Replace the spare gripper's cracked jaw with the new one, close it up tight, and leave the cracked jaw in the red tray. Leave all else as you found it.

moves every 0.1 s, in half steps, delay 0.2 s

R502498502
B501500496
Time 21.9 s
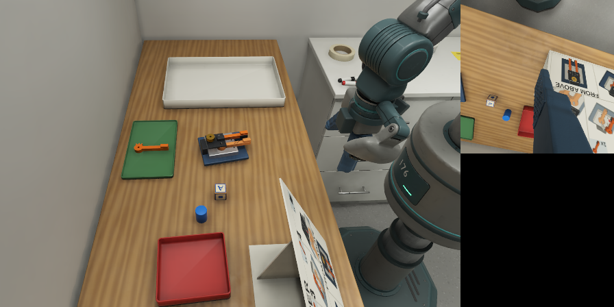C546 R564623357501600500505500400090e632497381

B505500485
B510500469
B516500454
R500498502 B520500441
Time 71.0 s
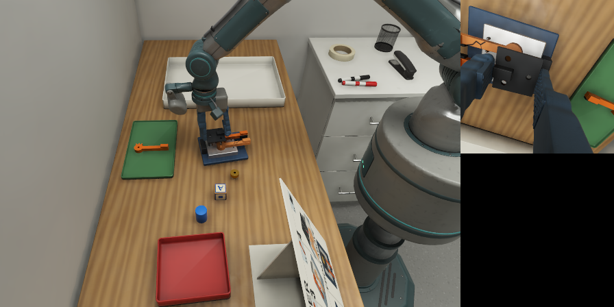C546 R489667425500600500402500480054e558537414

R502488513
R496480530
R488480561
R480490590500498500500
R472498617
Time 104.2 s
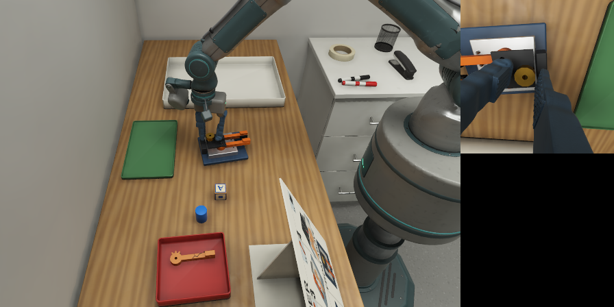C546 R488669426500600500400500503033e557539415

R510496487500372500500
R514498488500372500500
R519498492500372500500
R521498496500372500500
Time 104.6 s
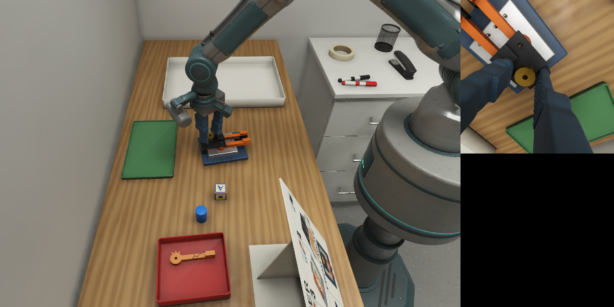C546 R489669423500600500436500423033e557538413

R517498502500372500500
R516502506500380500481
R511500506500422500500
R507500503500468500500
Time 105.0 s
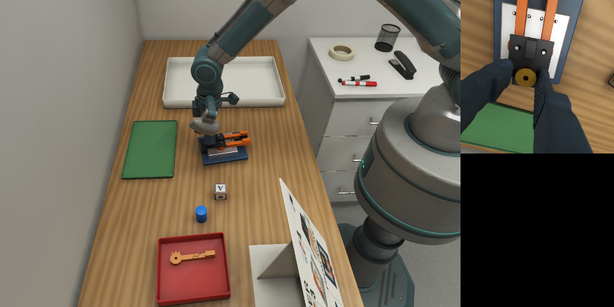C546 R492669422500600500520500402033e558536412

hold
hold
hold
R502498501500508500500
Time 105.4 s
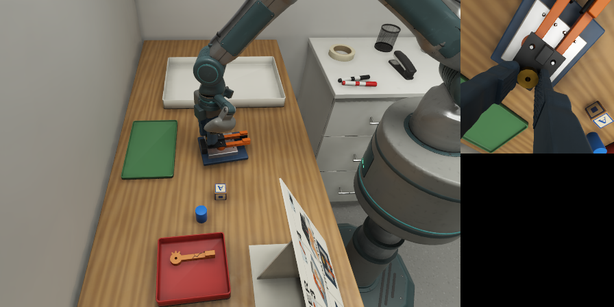C546 R493670422500600499552500415024e558536413

R497498501500550500500
R492498502500596500500
R489498504500622500500
R488498506500628500500
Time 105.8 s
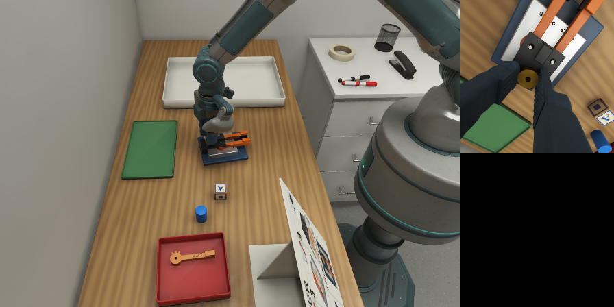C546 R493670422500600499541499409024e558536413

R490498508500628502500
R492498510500628502500
R494498512501628502500
R497498512500630500500
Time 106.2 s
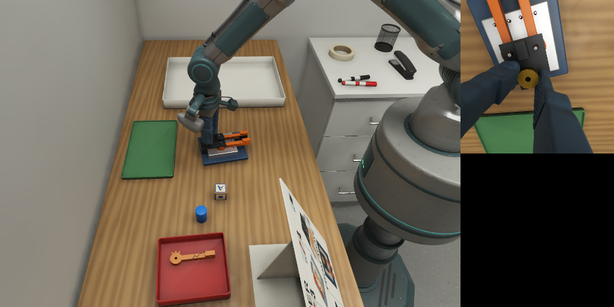C546 R490670423501600500457500410024e557538413

R501498514500628500500
R504498515500628500500
R507498514500628500500
R508498512500628500500
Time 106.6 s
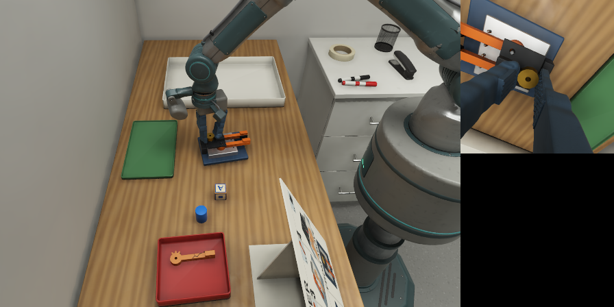C546 R489670425500600499403500477024e557539414

R510498510500628500500
R512498507500620500514
R509498505500580500509
hold
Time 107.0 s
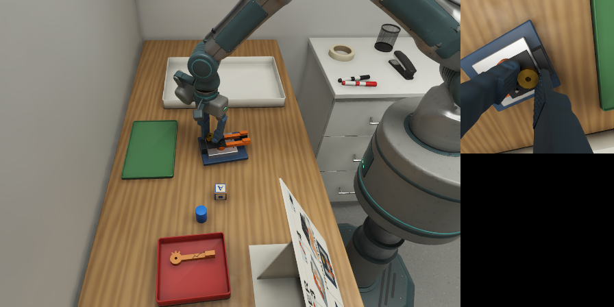C546 R490670428500600499421500562024e557538416

R503496499500506500500
hold
hold
hold
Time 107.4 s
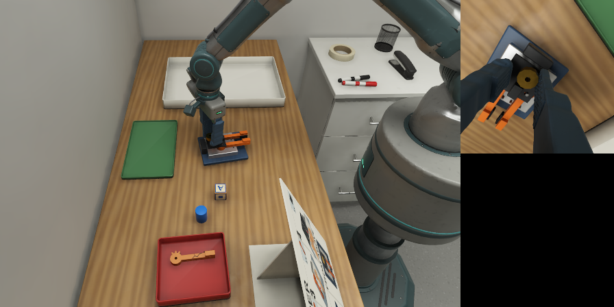C546 R491670428500600500448500585033e558538416

hold
R496494500500450500500
R488492497502400501500
R488494493502372501500
R493496488502372499500
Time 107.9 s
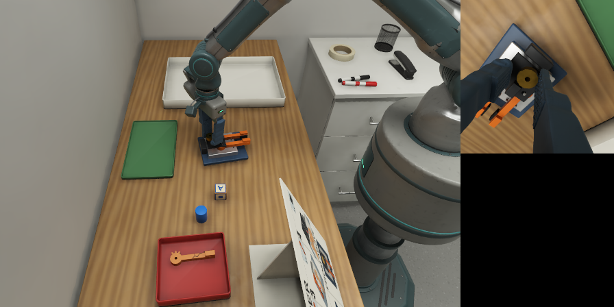C546 R490669428500600500431500572033e558538416

R497496486500372500500
R498496484500372500500
R504498484500370500500
R507498483500370500500
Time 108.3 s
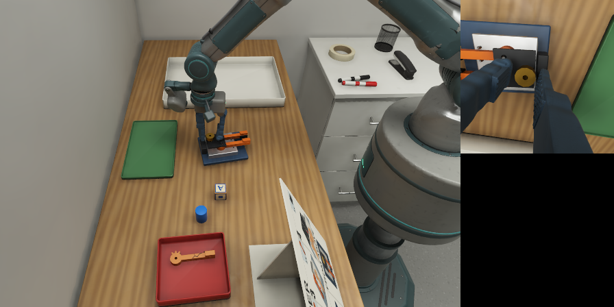C546 R488669426500600500400500492033e557539415

R513498486500372500500
R514496488499372502500
R516496492500372500500
R520498494500372500500
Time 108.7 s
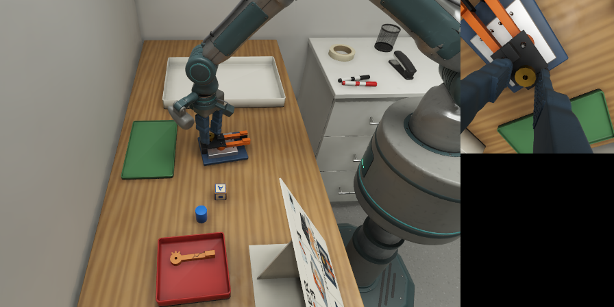C546 R489669423500600500445500417033e557538413

R519500501500372500500
R516502506500380500481
R511500506500422500500
R507498503500468500500
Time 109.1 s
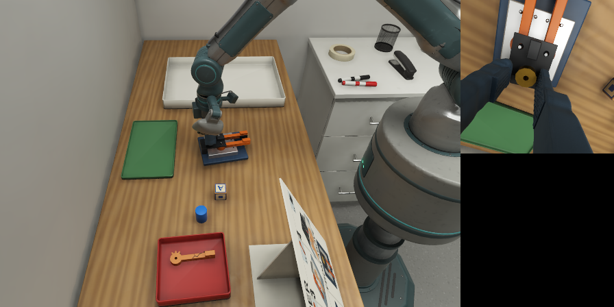C546 R492670422500600500531500405033e558536412

hold
hold
hold
R503496499502508501500
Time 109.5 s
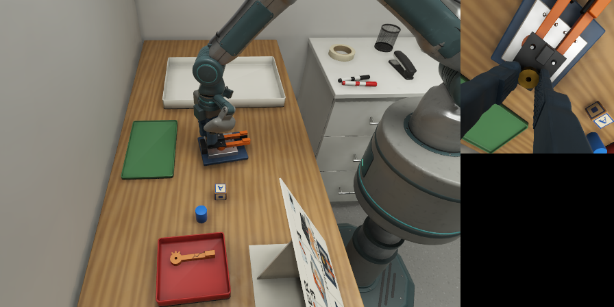C546 R493670422500600499553499415023e558536413

R497496501502550501500
R493496500500598500500
R490496502500624500500
R490496506500628500500
R492496508500628500500
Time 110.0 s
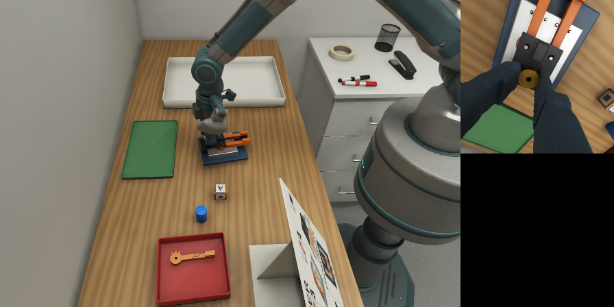C546 R492670422500600500523500403023e558536413

R492496510500628500500
R494496512500628500500
R497496512500630500500
R500496513500630500500
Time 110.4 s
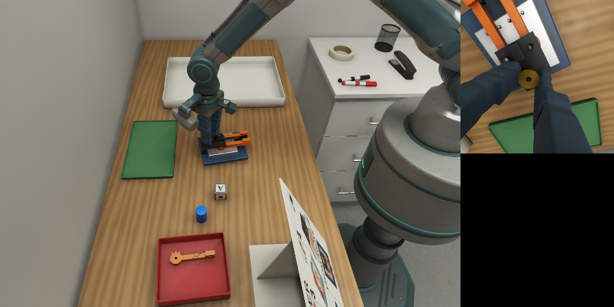C546 R490670424500600500438500421023e557538413

R502496514500628500500
R505496513500628500500
R508496512500628500500
R510496510500628500500
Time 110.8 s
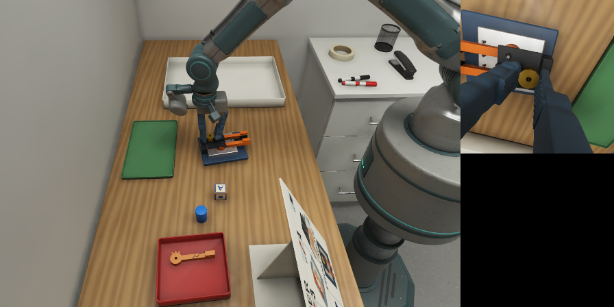C546 R489670426500600500400500500023e557539415

R511496508500620500515
R508496507500580500510
R503496503500534500500
hold
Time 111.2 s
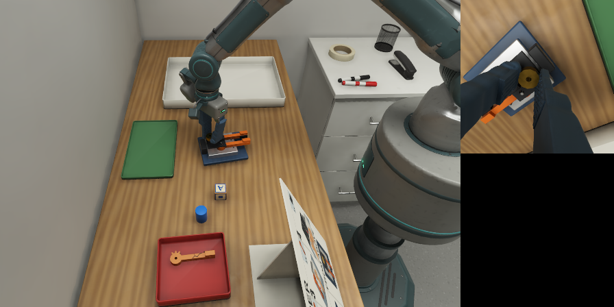C546 R491670428500600500436500577023e557538416

R503498499500490500500
R496496500500448500500
R489492498500404500500
R488494493500378500500
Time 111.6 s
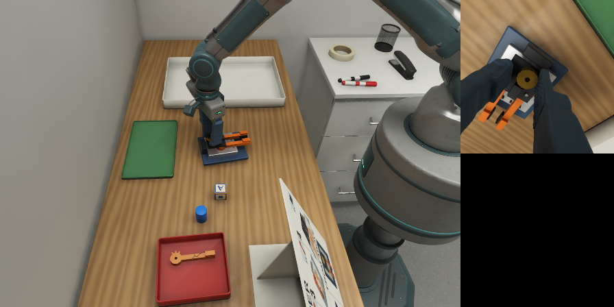C546 R491670428500600500446500584033e558538416

R493496488500372500500
R496496484501370502500
R500496484500370502500
R506496482500372500500
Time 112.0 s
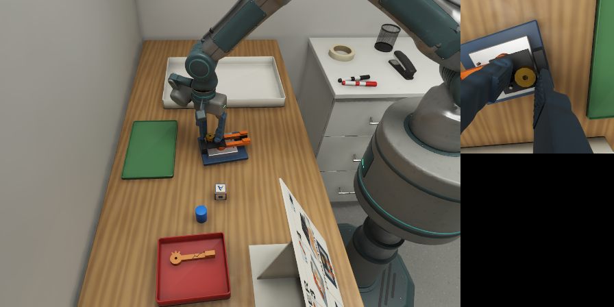C546 R488669427500600500403500525033e557539415

R508498483500372500500
R511498485500372500500
R514498491500372500500
R518496493500372500500
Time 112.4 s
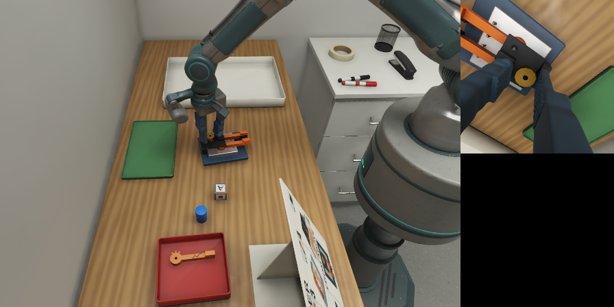C546 R489669423500600500420500439033e557538413

R520498494500372500500
R518500499500372500500
R516502506500380500500
R511500508500422500500
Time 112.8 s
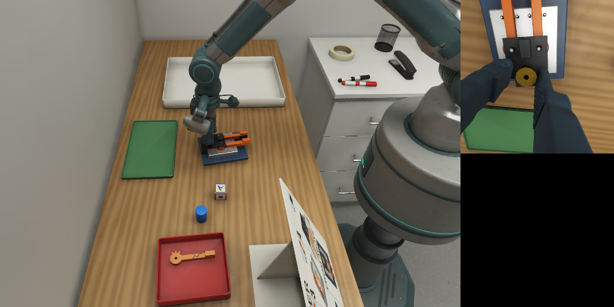C546 R491669422500600500498500400033e558536412

R507498505500468500500
R503496502500494500500
hold
hold
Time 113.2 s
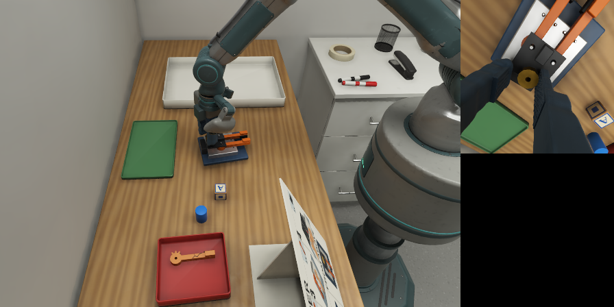C546 R493670422500600500552500415033e558536413

R503498499500502500481
hold
R502498501500500500500
hold
hold
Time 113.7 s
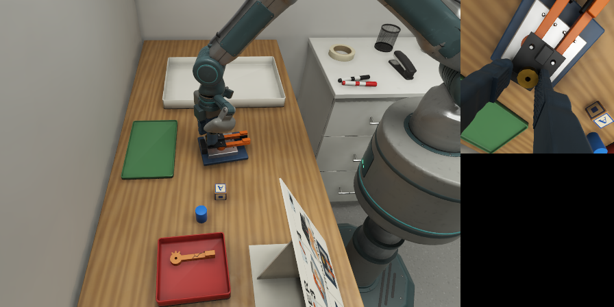C546 R493670422500600500552500415030e558536413

hold
R500496500502526501500
R496496500502574501500
R490496501500612500500
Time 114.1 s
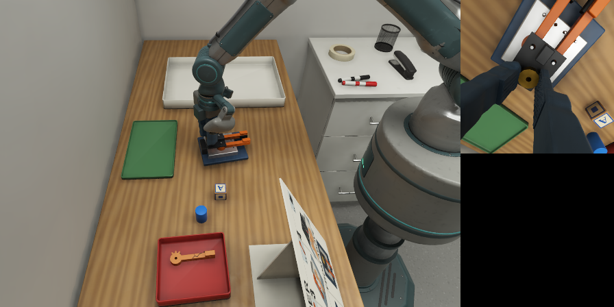C546 R493670422500600499552499415023e558536413

R490496503500628500500
R491496507500630502500
R491496509500628502500
R493496511500628500500
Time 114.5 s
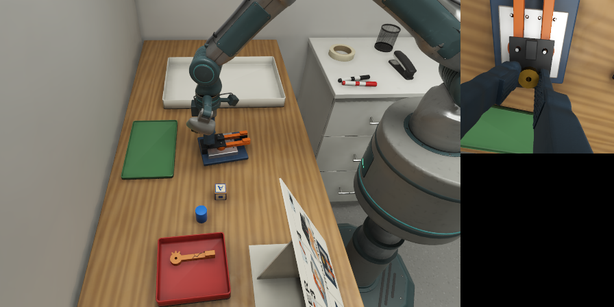C546 R491670422501600499489500401023e557537413

R496496512500628500500
R499496513500628500500
R500496514500628500500
R504496514500628500500
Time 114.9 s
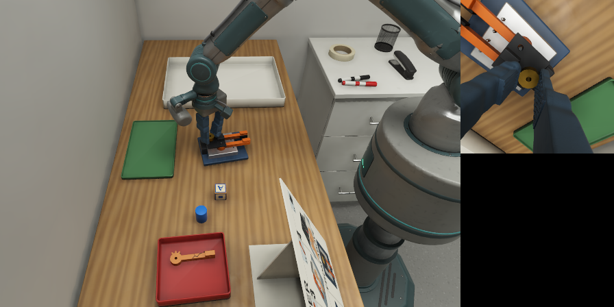C546 R489670424500600499416500446023e557538414

R507496513500628500500
R509496511500628500500
R512496511500630500500
R510496508500602500514
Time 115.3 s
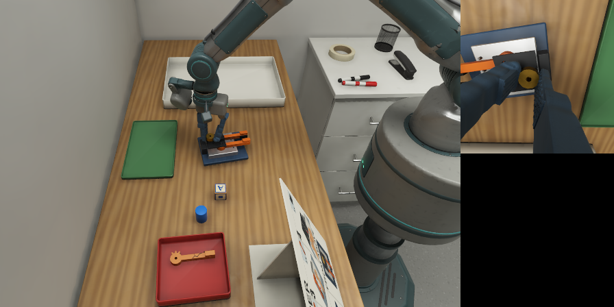C546 R490670427500600500405500532023e557538415

R507496504500554500510
R503496502500516500500
hold
R497496501500472500500
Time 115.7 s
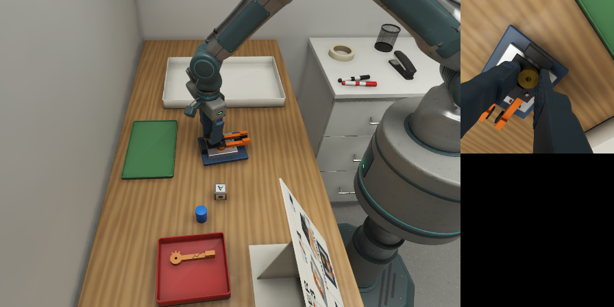C546 R491670428500600500447500585031e558537416

R491494499500424500500
R486492495500388500500
R490494490500374500500
R494496484500372500500
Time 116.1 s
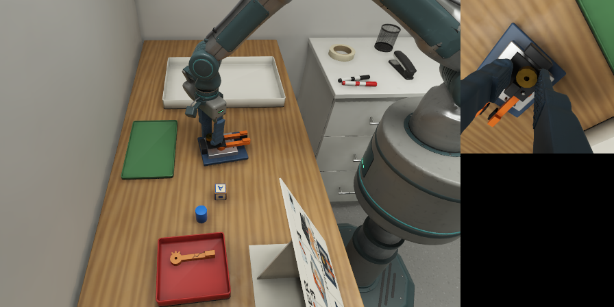C546 R490669428500600500430500572033e557538416

R500498483500370500500
R501498482500370500500
R506496482500372500500
R509496484500372500500
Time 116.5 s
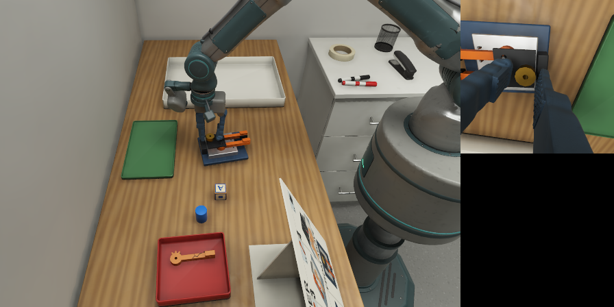C546 R488669426500600500400500491033e557539414

R514496488501372503500
R517498491500372500500
R520498494500372500500
R518498497500372500500
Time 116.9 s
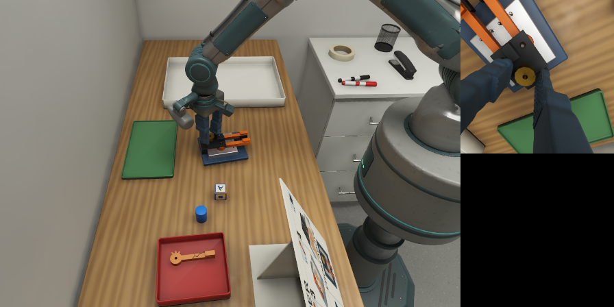C546 R489669422500600500445500417033e557538412

R517500504500372500500
R513500507500398500481
R508500507500446500500
R505498503500484500500
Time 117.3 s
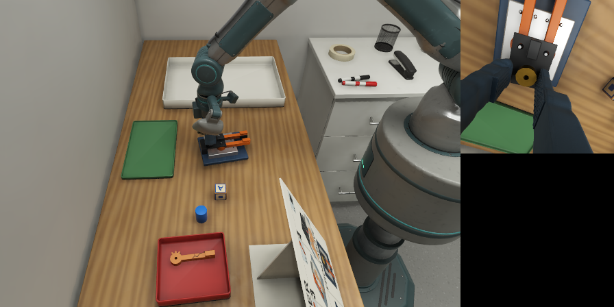C546 R492669422500600500531500405033e558536412

hold
hold
hold
R500498500502528501500
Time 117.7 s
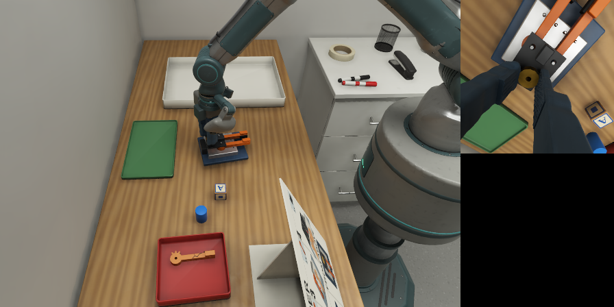C546 R493670422500600499553499415023e558536413

R496498500500574500500
R490498501500612500500
R490498503500626500500
R489498507500630500500
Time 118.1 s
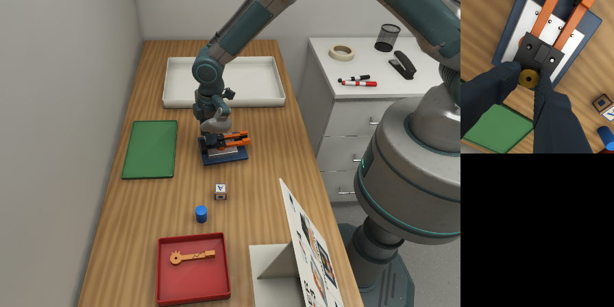C546 R492670422500600499533499406023e558536413

R491498509500630500500
R493498511500628500500
R496498512500628500500
R499498513500628500500
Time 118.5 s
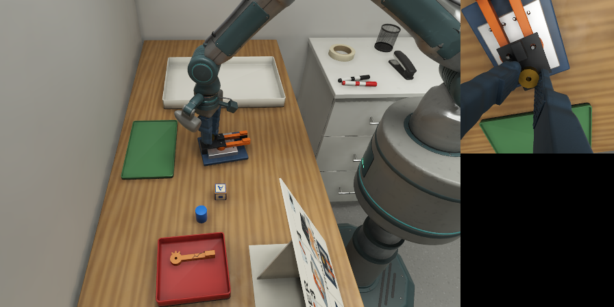C546 R490670423500600499447500415023e557538413

R500498514500628500500
R504498514500628500500
R507498513500628500500
R509498511500628500500
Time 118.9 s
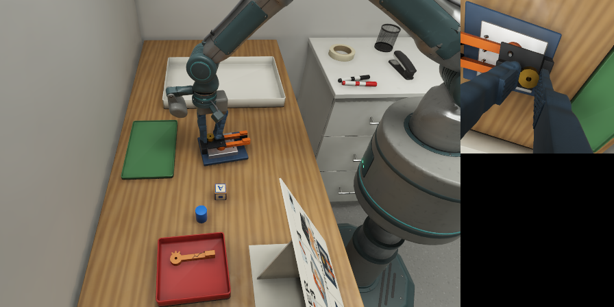C546 R489670426500600500401500488023e557538414

R512498511500630500500
R510498508500602500515
R507498504500554500510
hold
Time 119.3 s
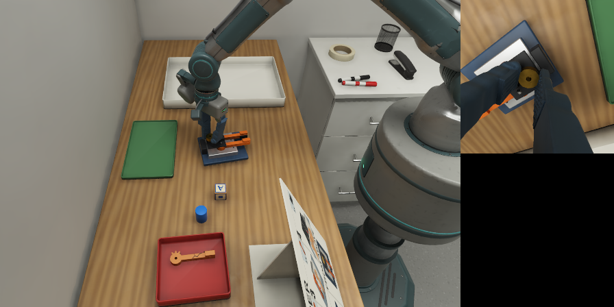C546 R491670428500600500429500570023e557538416

R502498501
hold
hold
hold
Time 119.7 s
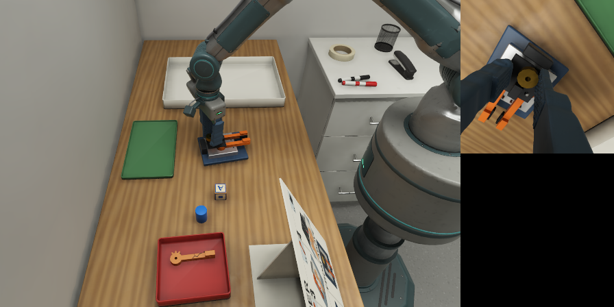C546 R491670428500600500448500585033e558538416

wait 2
R496494500500452500500
R489492498500402500500
R488492493500372500500
R492496488500370500500
